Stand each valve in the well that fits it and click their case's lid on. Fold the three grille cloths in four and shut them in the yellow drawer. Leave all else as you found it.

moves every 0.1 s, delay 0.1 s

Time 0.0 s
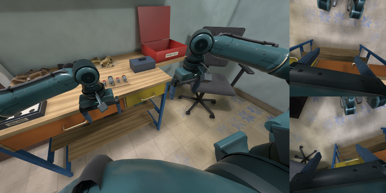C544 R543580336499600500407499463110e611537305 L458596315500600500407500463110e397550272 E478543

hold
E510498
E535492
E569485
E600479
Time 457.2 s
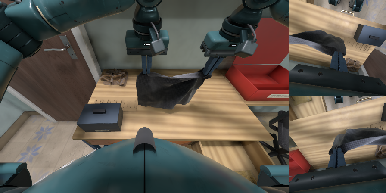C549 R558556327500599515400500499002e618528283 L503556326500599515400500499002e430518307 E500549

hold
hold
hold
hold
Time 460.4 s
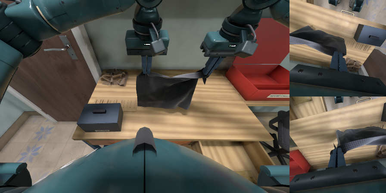C549 R558556327500599515400500499002e618528283 L503556326500599515400500499002e430518307 E500549

hold
hold
hold
hold
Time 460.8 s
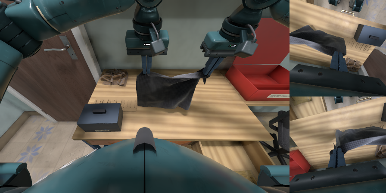C549 R558556327500599515400500499002e618528283 L503556326500599515400500499002e430518307 E500549

hold
hold
hold
hold
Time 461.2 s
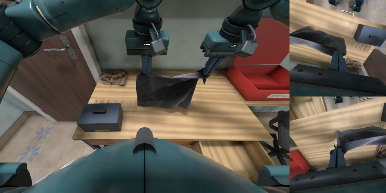C549 R558556327500599515400500499002e618528283 L503556326500599515400500499002e430518307 E500549

hold
hold
hold
hold
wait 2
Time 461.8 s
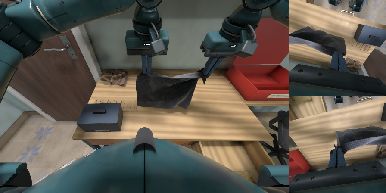C549 R558556327500599515400500499002e618528283 L503556326500599515400500499002e430518307 E500549

hold
hold
hold
hold
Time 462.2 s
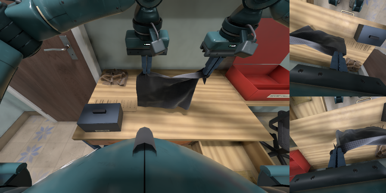C549 R558556327500599515400500499002e618528283 L503556326500599515400500499002e430518307 E500549

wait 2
R500500504502500500500 L500500503502500500500
R500501509505500500500 L500501508505500500500
R501502517510500500500 L501501516510500500500
R501502525515500500500 L501501523514500500500
R501501530518500501500 L501501527516500500500
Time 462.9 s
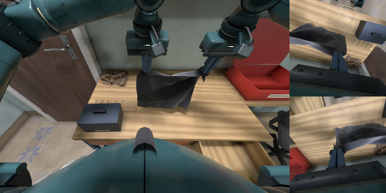C549 R558557332500597525400500499002e619529282 L503556331500597525400500499002e430517307 E500549

R501501532519500501500 L501502528516500500500
R501501532519500500500 L501501528517500500500
R501501531519500500500 L501501529517500500500
R500503529518500500500 L501500528517500500500e499497499
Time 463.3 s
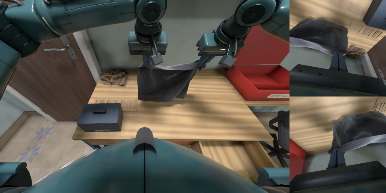C549 R559557346500586551400500499002e620533281 L503557344500588548400500499002e430518307 E500549

R500506525517500501500 L501502526516500500500
R501514515512500501500e504507494 L501507520514501500500
R501523504506500500500 L501514513510501500500
R500529495 L501521505505500500500
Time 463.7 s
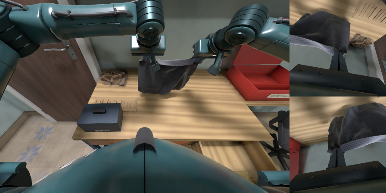C549 R559562355499574567400500499002e622536279 L504559354500575566400500500002e429519307 E500549

R500532489499500500500 L500527497
R500531483496500500500 L500529490499500500500
R500530479495500500500 L500529486498500500500
R500529477495500500500 L500528482496500500500e500511502
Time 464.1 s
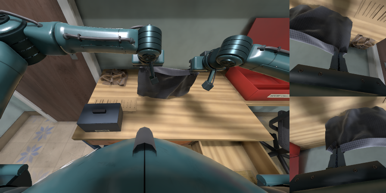C549 R559575349500576565400500499002e624541275 L504571352500574567400500499002e429525308 E500549

R500529477494500500500 L501526480495500500500e501510502
R501529476494500500500 L500526479495500500500e501509501
R501528476494500500500 L500526479495500500500
R500528476494500500500e503505493 L500526478494500500500
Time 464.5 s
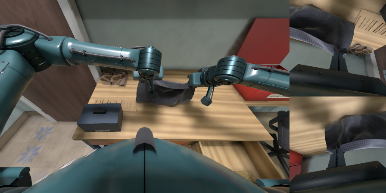C549 R559588339499581559400500499002e626545272 L504583343500578562400500499002e430530309 E500549

R500527477494500500500 L500525479494500500500
R500528476494500500500 L500526479495500500500
R500527474494500500500 L500527479495500500500
R500525473494500500500 L500525479495500500500
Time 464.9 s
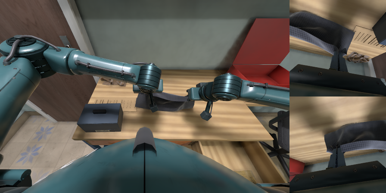C549 R559600328499586552400500499002e628547269 L504594334500583556400500499002e431536310 E500549

R500523472494500500500 L500524478495500500500
R499523472494500500500 L500524476495500500500
R497523474495500500500 L500523475495500500500
R490524481497500500500 L500522475494501500500
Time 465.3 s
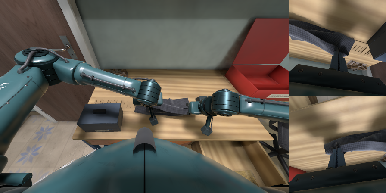C549 R559610316499590544400500499002e628550266 L504604324500587549400500499002e432543310 E500549

R484524489498500500500 L500522477494501500500e503513499
R480524494 L497523482495500500500e501511499
R479523497e483517522 L494522487
R484517498 L494517493499500500500
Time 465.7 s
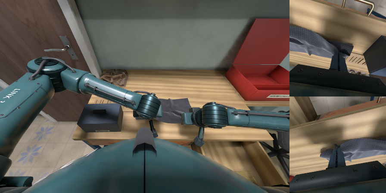C549 R552621312499591542400500499002e623558273 L503614315500590543400500499002e432548309 E500549

R490509499 L496510498
L498505500
hold
hold
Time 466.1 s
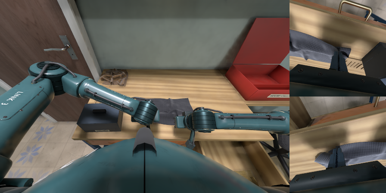C549 R548624311499591542400500499002e621560275 L502618313500591542400500499002e431549309 E500549

hold
R500500500500500500510
R500500500500501500508
hold
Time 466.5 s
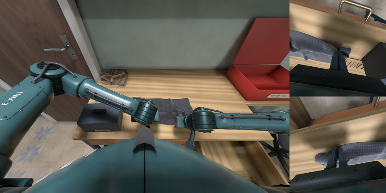C549 R548624311499591542400500499010e621560275 L502618313500591542400500499002e431549309 E500549

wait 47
R500500500500500500510
hold
hold
hold
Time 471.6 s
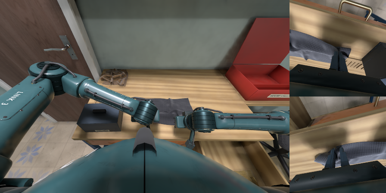C549 R548624311500591542400500500020e621560275 L502618314500591542400500499002e431549309 E500549

R500500500500500500508
hold
hold
hold
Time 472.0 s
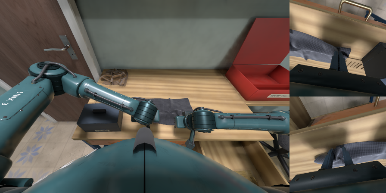C549 R548624311500591542400500500028e621560275 L502618313500591542400500499002e431549309 E500549

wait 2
R500498500499499500500
R501495500497499500500
R503490500494500500500
R505486499491500499504
R510483499488500499500
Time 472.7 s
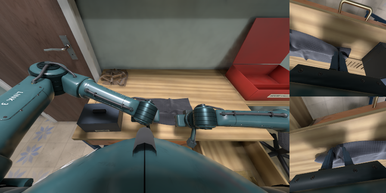C549 R549621311499593536400500499029e621556276 L502618314500591543400500499002e431549309 E500549

R513482499487500500504
R515484498489500500500
R514487498491500500500
R510491499494500500500
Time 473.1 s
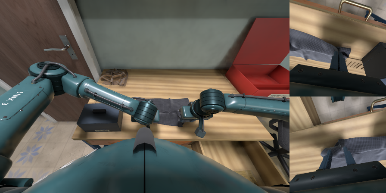C549 R554614310500598520400500499036e625550273 L502618313500591543400500499002e431549309 E500549

R506495500496500500500
hold
hold
hold
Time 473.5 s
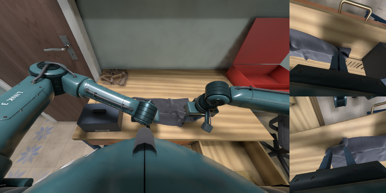C549 R557612310499599515400500499036e625549272 L502618314500591542400500499002e431549309 E500549

hold
R501501499500499500500
R501501499501498500500
R502501498503495500500
R503502497504492501497
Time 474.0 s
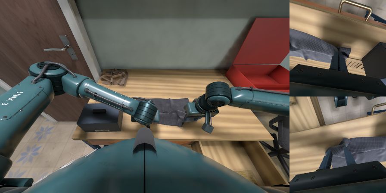C549 R557612310499599517400500495036e626549271 L502618314500591542400500499002e431549309 E500549

R504503495506488502500
R505503495508485502497
R506503494508483502500
R506504493508483503500
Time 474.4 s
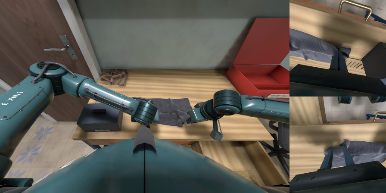C549 R559614308492596526403499474032e630548262 L502618313500591542400500499002e431549309 E500549

R505504494509483503500
R504504494509483504500
R503505495508484505500
R502506495509484506500
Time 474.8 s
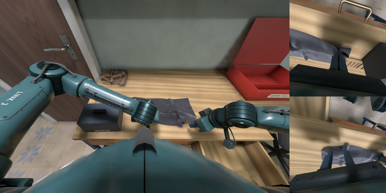C549 R561616305479592534413498451032e635545249 L502618314500591542400500499002e431549309 E500549

R501507497509485506500
R500507497509485507500
R499507497508485508500
R499507497508486507500
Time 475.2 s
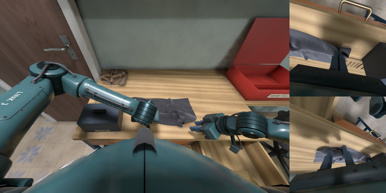C549 R562619304461584539427498431032e636541240 L502618314500591542400500499002e431549309 E500549

R500505498507488506500
R500504498505491505500
R500503499504494503500
hold
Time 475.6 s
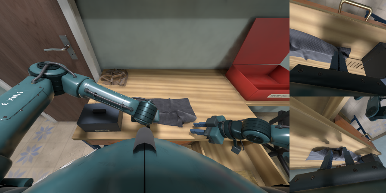C549 R562621303450577540438500422032e636540237 L502618314500591542400500499002e431549309 E500549

R500500500501499501500
R500500500
hold
hold
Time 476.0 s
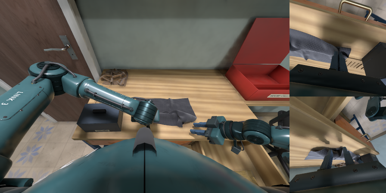C549 R562621303449576540438500421032e636540237 L502618314500591542400500499002e431549309 E500549

R496501503499501500494
R492503507500501500489
R490504511500502500500
R489505512500503500495
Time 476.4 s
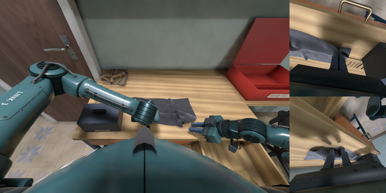C549 R559622306450576540437500422021e636543241 L502618314500591543400500499002e431549309 E500549

R488505512
R488505512500502500500
R488505511
R488507510e495508519
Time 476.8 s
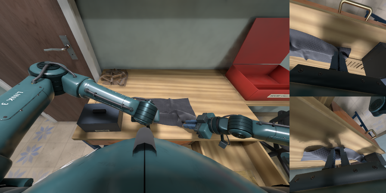C549 R554624311451576542435500424016e634548249 L502618313500591543400500499002e431549309 E500549

R490508509
R493507507
R497505503
hold
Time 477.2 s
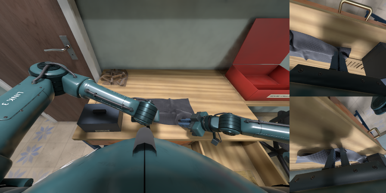C549 R550627314451576542435500424016e633551254 L502618313500591543400500499002e431550309 E500549

hold
hold
R502501499499503499500
R504501498498506499500
R508502496497509498500
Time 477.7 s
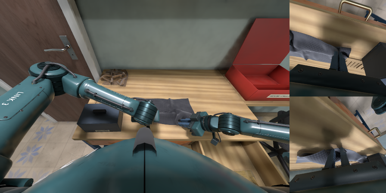C549 R551627313453577543433500426016e633551253 L502618314500591542400500499002e431550309 E500549

R511501495497512498500
R512501494497514497500
R512502494496514497500
R512502494496514498500
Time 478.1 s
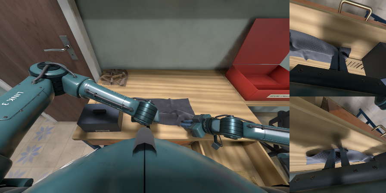C549 R555628311463580547421499439016e633551251 L502618313500591543400500499002e431550309 E500549

R513502494496514498500
R512502493496514497500
R512502493496513497500
R509501495497511498500
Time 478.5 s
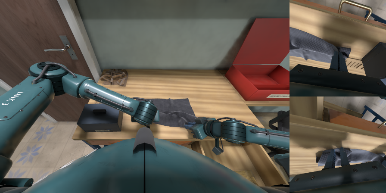C549 R560628309476584549410499457016e634551250 L502618314500591543400500499002e431550309 E500549

R507501497498507499500
R503501498498503499500
hold
hold
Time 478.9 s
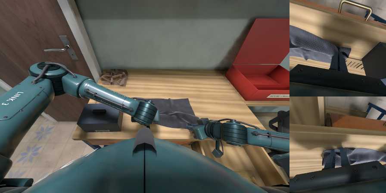C549 R562628307482585549406500465016e634551250 L502618313500591543400500499002e431550309 E500549

R500501500500500500500
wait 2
R501499500500502500503
R502497500500504500510
R503496501500504500500
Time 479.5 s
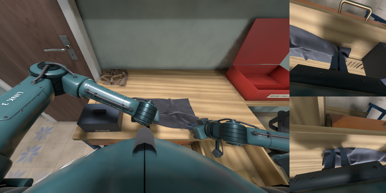C549 R563627307483585549406500467020e634551249 L502618314500591542400500499002e431550309 E500549

R504497503500502500509
R505499504500501500500
R505501505
R504502505
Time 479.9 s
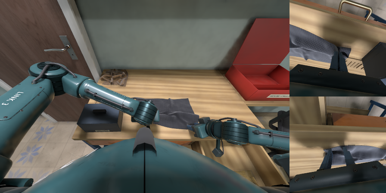C549 R564627309484585550405500470034e634550249 L502618314500591542400500499002e431550309 E500549

R502503504
hold
hold
hold
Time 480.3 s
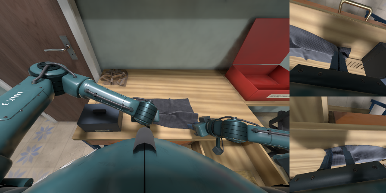C549 R565627310484585550405500470034e634550249 L502618313500591542400500499002e431550309 E500549

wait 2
R501500501
R502501503
R502502503
R501503501
hold
